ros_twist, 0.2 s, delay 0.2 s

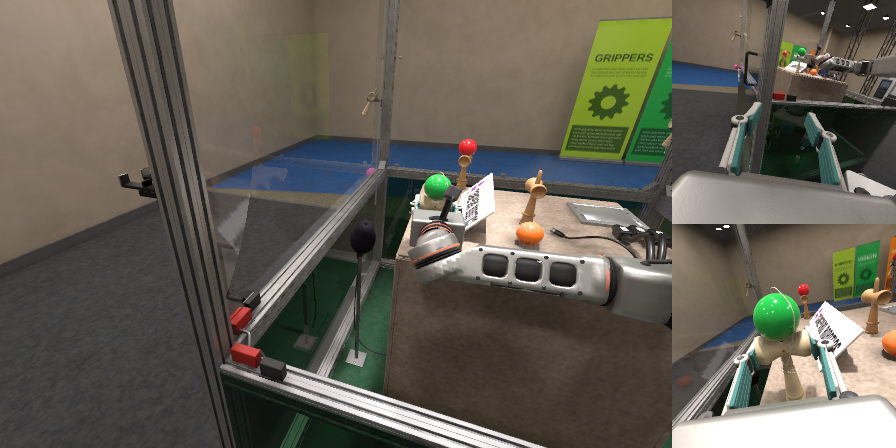R 731 -553 1035, 77 -64 0, -64 -77 1, 69. L 509 243 904, 38 -93 0, -93 -38 0, 75. Camera 184 -39 1315, 82 -38 -43, -42 -91 0

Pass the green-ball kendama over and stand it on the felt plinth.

right_twist: {linear: {x: -0.001, y: -0.001, z: -0.002}, angular: {x: 0.00, y: 0.00, z: 0.00}}
right_gripper: {position: 0.090}
left_twist: {linear: {x: 0.000, y: 0.000, z: 0.000}, angular: {x: 0.00, y: 0.00, z: 0.00}}
left_gripper: {position: 0.075}
